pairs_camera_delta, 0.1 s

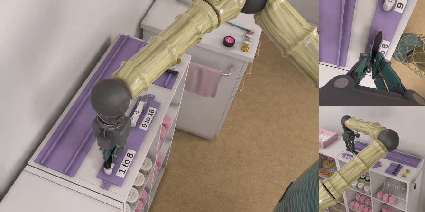R -124 123 901, -8 60 79, 93 33 -15, 13. Camera 862, 9 -60 -79

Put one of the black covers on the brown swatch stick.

position x=-1 y=+3 z=+5 grip=-6
